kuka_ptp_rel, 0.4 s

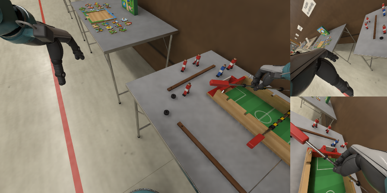R joints 89 68 -89 87 69 -49 31, 587 -439 148, 0 0 -100, 100 -8 -1, 1, tips 14 39 124, 21 53 126, 4 56 125. L joints 86 59 -49 131 70 -102 61, 448 244 319, -3 0 -100, -100 0 3, 96, tips 15 12 123, 21 -106 124, 4 -106 125. Torso joints 269. Base. Camera 159 6 558, 63 5 -77, 8 -100 0

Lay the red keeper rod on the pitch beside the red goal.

R: PTP_REL {A1 -4.92, A2 -7.54, A3 5.32, A4 -18.66, A5 28.37, A6 1.69, A7 -50.41}
R: GRIP(0.0)
SET_base({forward 0.3, left 0.2, turn_left 0.00})
